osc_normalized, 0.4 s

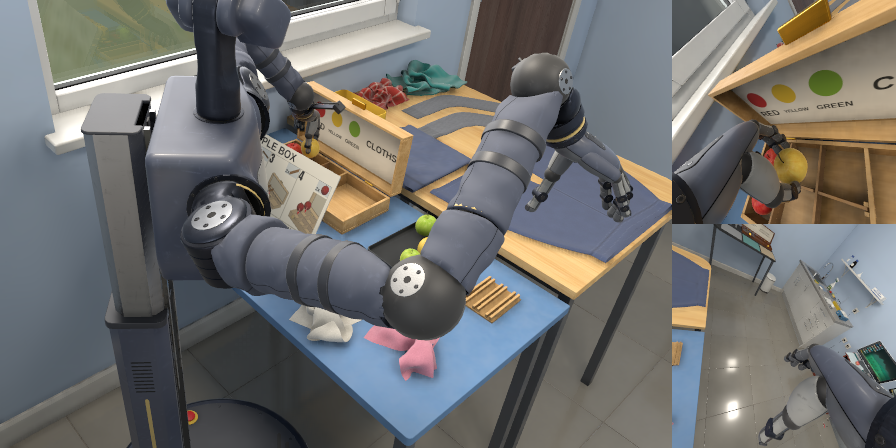R 568 -224 536, 0 0 -100, 100 0 0, 96, tips 15 -12 123, 21 106 124, 4 106 125, -13 107 122, -28 104 102. L 257 670 112, 0 -1 -100, -25 -97 0, 48, tips 15 -15 124, 24 -78 125, 6 -78 125, -10 -43 56, -22 -42 51. Base. Camera 121 -965 1061, 11 79 -60, 99 -9 7

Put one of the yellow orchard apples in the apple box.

[0.000, 0.000, 0.000, 0.000, 0.000, 0.000, -1.00, 0.000, 0.000, 0.000, 0.000, 0.000, 0.000, 0.000, 0.000, 0.000, 0.000, 0.000, 0.000, 0.000, 0.000, 0.000, 0.012, 0.081, -0.174, 0.000, 0.000, 0.000, 0.30, 0.000, 0.000, 0.000, 0.000, 0.000, 0.000, 0.000, 0.000, 0.000, 0.000, 0.000, 0.000, 0.000, 0.000, 0.000, 0.000, 0.000, 0.000]
